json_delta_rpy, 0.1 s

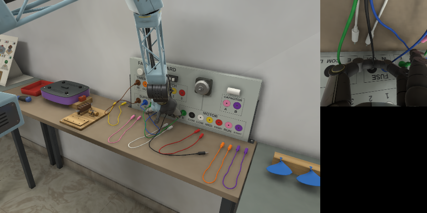R 795 -293 49, 66 5 -75, 6 99 13, 0, tips 0 -13 156, 30 105 172, 0 9 158, -30 96 176. Camera -171 -590 601, 84 29 -45, 34 -94 2

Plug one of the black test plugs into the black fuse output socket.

{"arm": {"position": {"x": -0.8, "y": -0.3, "z": -0.1}, "index": {"index_x": 0.0, "index_y": 0.7, "index_z": -0.9}, "middle": {"middle_x": 0.0, "middle_y": 1.4, "middle_z": 1.6}, "ring": {"ring_x": 0.0, "ring_y": 1.3, "ring_z": -0.1}}}
